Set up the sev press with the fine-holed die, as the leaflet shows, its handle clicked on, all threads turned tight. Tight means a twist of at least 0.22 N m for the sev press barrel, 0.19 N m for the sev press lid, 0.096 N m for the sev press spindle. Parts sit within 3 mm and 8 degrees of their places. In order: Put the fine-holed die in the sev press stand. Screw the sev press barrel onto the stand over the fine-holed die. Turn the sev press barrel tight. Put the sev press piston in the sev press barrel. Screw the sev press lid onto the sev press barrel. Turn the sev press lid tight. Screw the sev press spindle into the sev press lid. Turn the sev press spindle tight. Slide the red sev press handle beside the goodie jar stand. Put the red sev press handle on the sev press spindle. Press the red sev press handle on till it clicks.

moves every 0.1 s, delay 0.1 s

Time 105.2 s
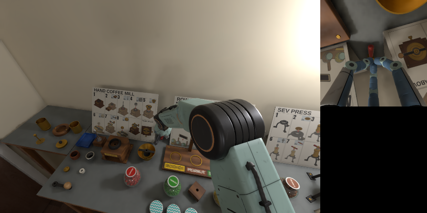C540 R500662383497590543442464573003t500491647i508505646m491505646e527551294

R501513502
R500510501
R501507500
R501504500
R500502500
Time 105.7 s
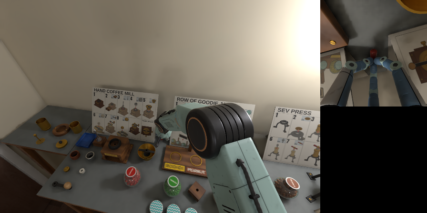C540 R501668384498590543441464573003t500491647i508505646m491505646e527555297

hold
Rt500499500i500499500
Ri500498500
hold
hold
R500502498500501501500
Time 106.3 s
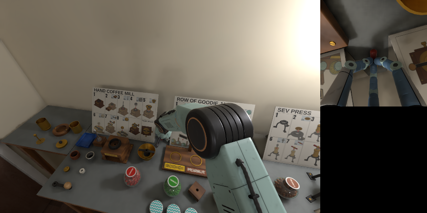C540 R500668384498590543441464573004t500490647i508506646m491505646e526555297

R499502495499501501500i500498501
R498501491497501502500t500501500
R497501488496502503500i502497501
R496501486496502503500i502496500
R495501485495502504500
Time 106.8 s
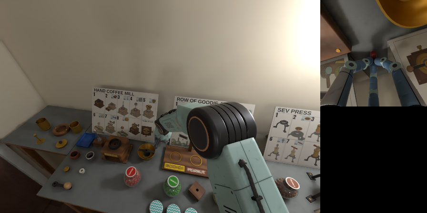C540 R499669380495592540445465575004t500490647i507507647m491505647e527553296

R495501485495502504500i502495499
R496501486495502504500t500501499i502495499
R496500486495502504500
R496500486495502503500i501495499
R496500488496502503500t500502499i500495499
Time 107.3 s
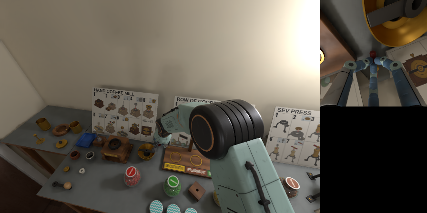C540 R497669372490594532450468581005t500490647i510505647m491505646e527550294

R497500490496502503500
R498500492497501502500
R498500494i498497498
R499501497499500501500t500502499
Ri497497498
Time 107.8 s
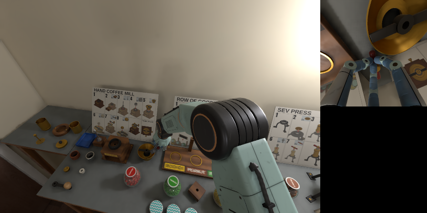C540 R496669367488595528453470583005t500490647i510504647m491505646e528549293

Ri497497498
Ri496497498
R500500500
R500497501
R500493502500499499500t500495499i501501498m495503500
R500489505498494497500t500482500i514510500m485509500
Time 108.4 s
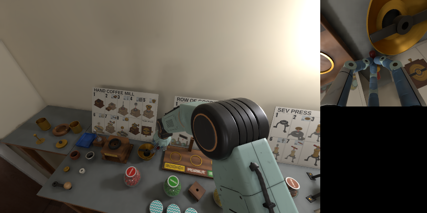C540 R496668367487595527454470583003t500491646i509503646m491505646e528548293

R500488507496486494500i515511501
R500490511493476491500t500488501
R499493514490469489500
R499496513489469489500
R500499511490472492500
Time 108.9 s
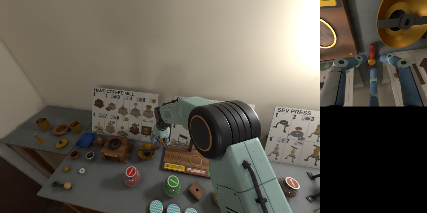C540 R496663372493599514425485565037t500473647i523513647m477513646e527553296

R500500508492478495500i501500500
R500500505494485497500
R500500503497493498500
hold
R500500500501499500500
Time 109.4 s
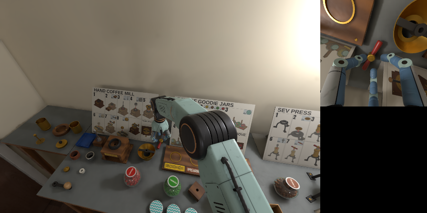C540 R496662375500600499406500535039t500473647i524514647m476514647e524564301

hold
R500500500500500500500
hold
hold
R500505502501499501500
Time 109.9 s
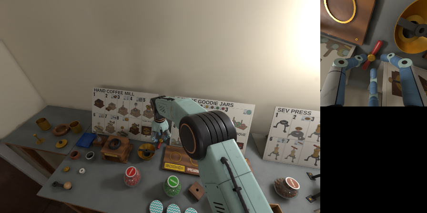C540 R496662375500600500406500535039t500473647i524514647m476514647e524564301

R501510503503499502500
R501514503503499502500
R501516502t500506500i495497500m504498500
R501515500
R500510500t500506500m504497500
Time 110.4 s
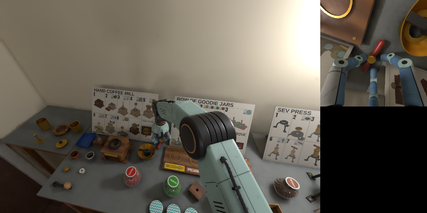C540 R496668376498600503406497533037t500474647i523513647m477513647e524566302

R500505500t500500499i495497500m504497500
Rt500499500i495497500m504497500
Ri495497500m504497500
Ri495497500m505497500
Ri495497500m505497500
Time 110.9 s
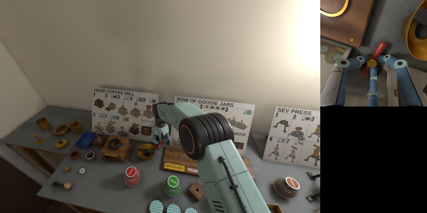C540 R496671376498600503406497533025t500477647i516509647m483510647e524567303

Ri494497499m505497499
Ri494496499m505496499
Rt500502499i498498499m502498499
Rt500507497i494496496m506496496
Rt500511496i489493493m511493494
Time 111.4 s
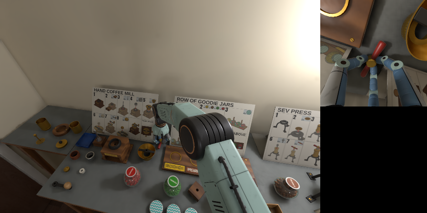C540 R496671376498600503406497533020t500476647i512507648m487508647e524567303

Rt500513495i486491491m514492492
hold
hold
R500488498m513491492
R500475496
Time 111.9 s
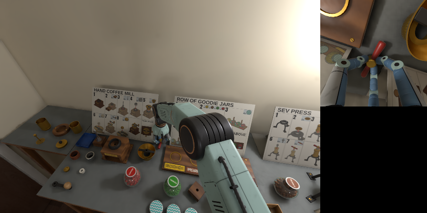C540 R496671376498600503406497533017t500478647i511506646m488508646e524567303

R504460490501501500500
R510451484501503500500
R520446479504505502500
R530448476507507503500
R537454476509509503500
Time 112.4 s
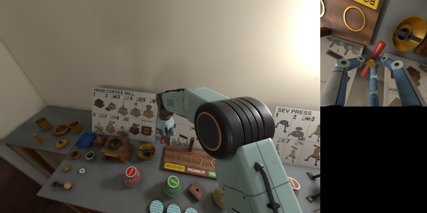C540 R503646368496600509408493538017t500477647i511506646m488508646e530548293

R542459476512510503500
R547463475514511503500
R549468475514511503500
R552471476515512503500
R553475477514512502500
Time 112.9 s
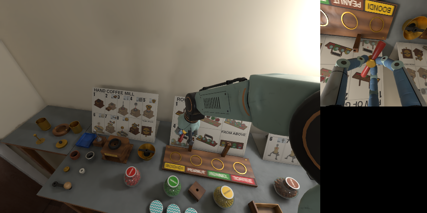C540 R528626356494593535418475552017t500477647i511506646m488508646e545522266

R554478478513512501500m512491493
R555480479511513500500
R557482479508514499500
R557484480505514498500
R559485480502515499500
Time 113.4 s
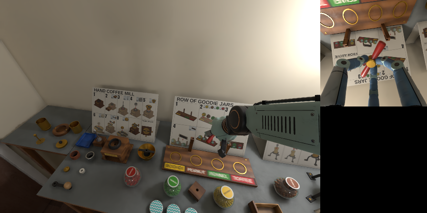C540 R559614345503584555433462563017t500477647i510506646m488507646e552513241

R559487481500515499500
R560489481499514499500i488492493m512491493
R561490481499514499500
R562491482498515499500
R562492482498515499500
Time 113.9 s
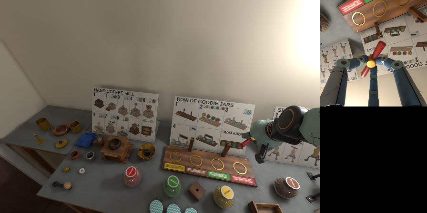C540 R592608334518583553452461578017t500477647i510506646m488507646e552511232

R561494483496515500500
R561496483493514502500
R563497483491514504500
R562498484489514506500
R563499484488513508500
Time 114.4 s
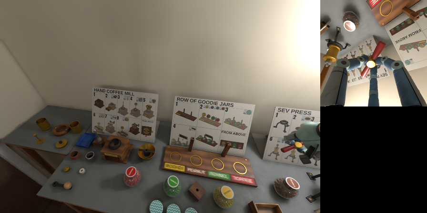C540 R626605324526589537476469592017t500477647i510506646m488507646e557512239

R563500485488512510500
R564503485487512511500
R563505485488512511500
R562507484490511510500t500513495i489491494m512490493
R560510484492509509500
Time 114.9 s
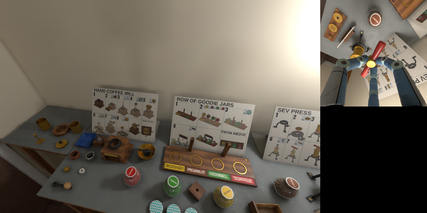C540 R660606314512599511502488599017t500477647i510506646m488507646e582523255

R553514486495508506500
R544516489497507504500
R530517493498505502500
R516516496499503500500
R507510498
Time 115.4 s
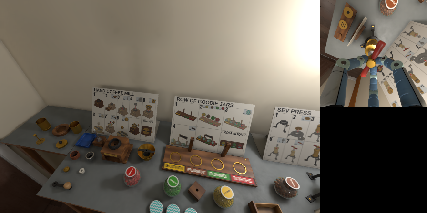C540 R683614308503600502515497599017t500477647i511506647m488507646e606542262

hold
hold
hold
hold
R500501502499501500500
R500503504498503501500
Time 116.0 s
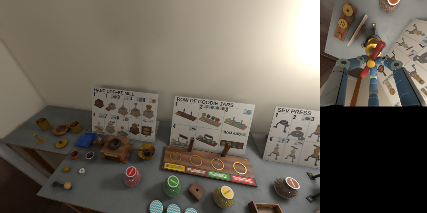C540 R684616308504600502516497599017t500477647i511506647m488507646e608544262

R500506505498504501500
R500508505498503500500
R499509503
R499509501
R500508500
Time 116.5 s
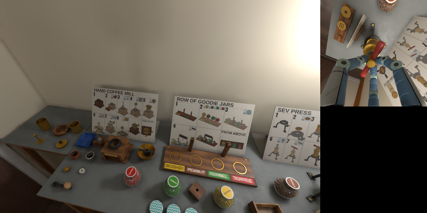C540 R684619310503600499521501598017t500477647i511506647m488507646e609547265

R501506501
Rt500514494i489492493m510490493
hold
hold
Rt500507497i494496497m505495497
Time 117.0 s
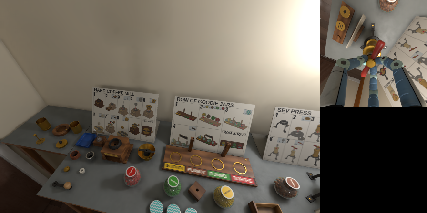C540 R684621310503600499521500598017t500476647i511505647m488506646e610547265

R501499500t500501500i500500501m500501500
R501497500t500498500i502501500m498501500
R501495500t500497500i504502500m497502500
R500492498t500491499i514508499m488507500
R499490495500499501500t500491499i514509499
R498492489501497502500t500497499i509507499m492505500
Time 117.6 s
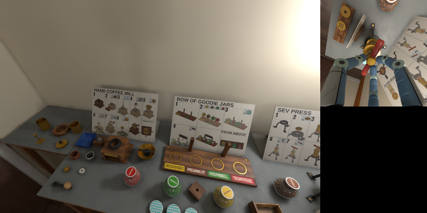C540 R684619310503600499521500598027t500471647i516508647m484509646e609547265

R498497486501496503500t500504500i503503500
R499501490501497502500t500506500m499501500
R500503497
R500505500
R500507500
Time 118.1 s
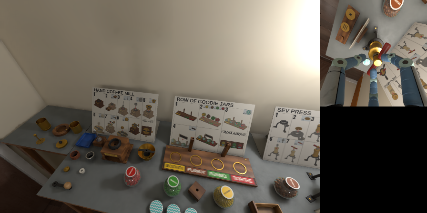C540 R683618305500600501516499599041t500471647i525514647m476514647e609544262

R500509500
R500511500
R500512500i499500501m500501501
hold
Rm500502502
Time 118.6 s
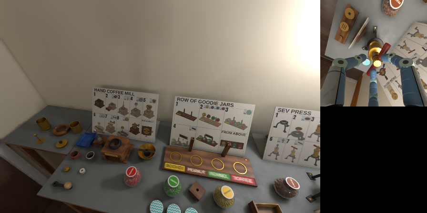C540 R684619305501600502516498599040t500472647i525513646m475513645e609544262

R501511499i499501502
hold
Ri499502502m500503502
R500511500m500503502
R500505500
R501499500
R501498503
R501498507m500502501
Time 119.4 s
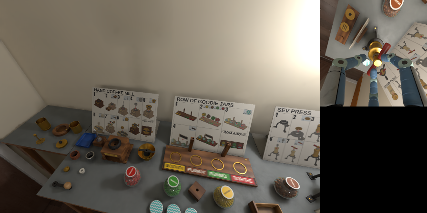C540 R683618305500600501516499599041t500472647i524515647m476515647e609544262

R501499510i500499499m500499500
R502502511t500505500i494495499m506495499
R502508507
R501511502t500505500m506496499
R500510500i495497500m505496500
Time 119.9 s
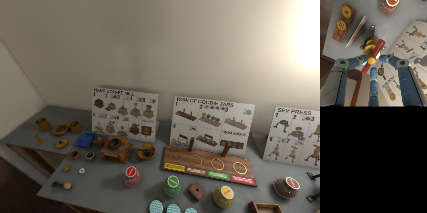C540 R684620309500600500516500599031t500475647i519511647m480512647e610548264

R500506501t500500499i495497500m505497500
R500504501m505497500
Ri495497500m505497500
R500500500i495497500m505497500
Rt500499500m505497499
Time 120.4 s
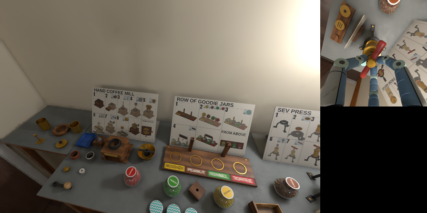C540 R684622310500600501516500599021t500475646i513508647m487508647e611548265

Ri499499499m506496499
Rt500501500i497498499m503498499
R500499499t500505499i492495496m508495496
R500497499t500509497i488493494m511493493
Rt500508497
Rt500508497i488493493m512492492
Rt500509497i487492492m513492492
Rt500510496i485491491m514491491
Rt500508497i489493493m510493493
R500498500t500502499i496498498m503498498
R500499499t500499500i501501500m499500500
R500500499t500497500i503502500m497502500
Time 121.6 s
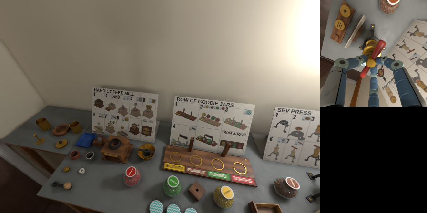C540 R684622310500600501516499599018t500475646i511507647m490507647e611548264

Rt500495500i504502500m496502500
R500501500t500494500i511506499m488506499
Rt500498500i509505499
Rt500503500i506503500m493503500
Rt500506500i502501500
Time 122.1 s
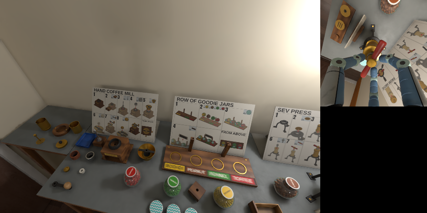C540 R684622309500600501516499599037t500470646i521513647m479513646e611548264

R500499500
R500489500
R499477499500500499500
R494465496503500495500
R488457493507500489500t500494500i505503500m495503500
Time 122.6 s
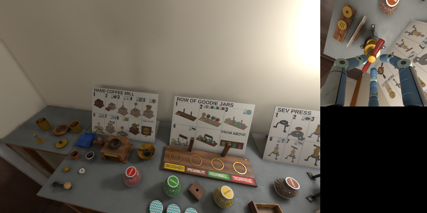C540 R684615309501600501516499599035t500475647i522513647m478513647e610547264

R480461488511500483500t500482500i515509500m485509500
R475471484514500478500i515508500m485508500
R475479484515500478500
R477483485514500480500
R483488488510500484500
